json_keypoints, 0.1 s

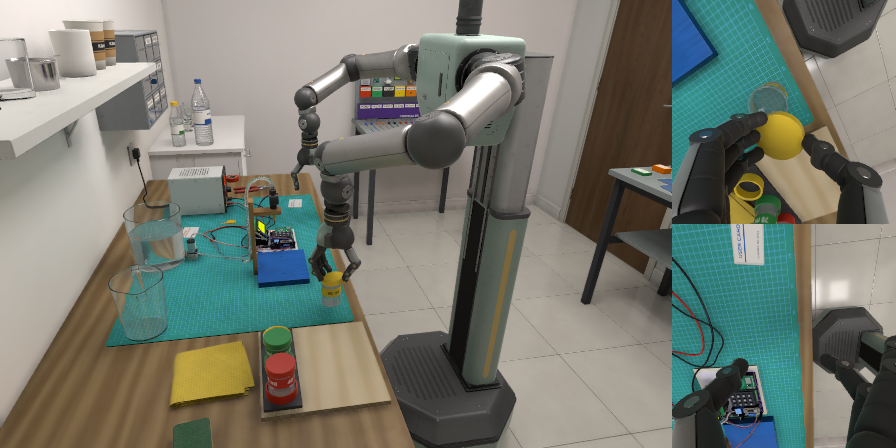R 441 -334 137, 0 0 -100, -100 1 0, 80, tips 0 -50 145, 23 102 129, 0 48 146, -23 102 130. L 446 249 113, 1 -1 -100, -84 55 -1, 44, tips 0 28 143, 23 -27 146, 0 -34 147, -23 -30 147. Base. Camera 613 1211 710, -15 -89 -42, -99 17 1
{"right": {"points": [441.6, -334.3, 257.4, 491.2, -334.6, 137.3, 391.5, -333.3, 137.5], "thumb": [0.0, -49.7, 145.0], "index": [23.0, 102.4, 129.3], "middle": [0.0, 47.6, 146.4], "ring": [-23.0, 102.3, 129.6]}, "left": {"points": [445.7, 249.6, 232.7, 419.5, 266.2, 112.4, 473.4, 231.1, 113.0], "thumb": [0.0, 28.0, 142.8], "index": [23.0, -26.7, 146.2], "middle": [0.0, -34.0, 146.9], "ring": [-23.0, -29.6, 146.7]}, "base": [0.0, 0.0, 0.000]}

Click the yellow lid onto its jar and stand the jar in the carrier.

{"right": {"points": [441.5, -334.5, 257.3, 491.2, -334.7, 137.2, 391.3, -333.4, 137.4], "thumb": [0.0, -49.8, 145.1], "middle": [0.0, 48.0, 146.4], "ring": [-23.0, 102.3, 129.8]}, "left": {"points": [449.1, 218.7, 233.0, 428.9, 231.4, 112.8, 470.3, 203.9, 113.2], "thumb": [0.0, -6.0, 127.8], "index": [23.0, -6.7, 139.2], "middle": [0.0, -4.0, 137.9], "ring": [-23.0, -5.6, 138.7]}, "base": [0.0, 0.1, 0.000]}
